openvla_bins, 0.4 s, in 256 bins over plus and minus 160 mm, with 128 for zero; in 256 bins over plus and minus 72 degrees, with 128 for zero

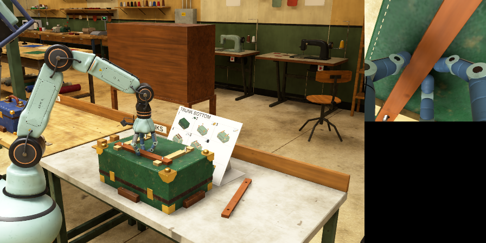R -164 125 1536, -4 96 28, 66 -18 73, 28, tips 0 -29 147, 14 12 144, -14 12 143. Base. Camera 774, -1 -95 -31

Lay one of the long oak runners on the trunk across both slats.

126 128 128 128 128 128 24 128 128 128 128 128 128 128 128 128 128 128 128
